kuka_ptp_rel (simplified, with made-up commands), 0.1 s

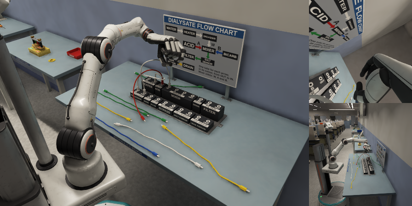R joints -37 37 65 -117 138 32, 639 152 269, -13 -62 -78, 53 -70 47, 8, tips 25 45 155, 25 89 157, 9 61 105, -14 57 94, -30 56 85. Torso joints 455. Base. Camera -60 -737 836, 44 69 -57, 82 -57 -5

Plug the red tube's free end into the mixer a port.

PTP_REL {A1 0.63, A2 -2.08, A3 3.76, A4 2.88, A5 1.01, A6 7.07}
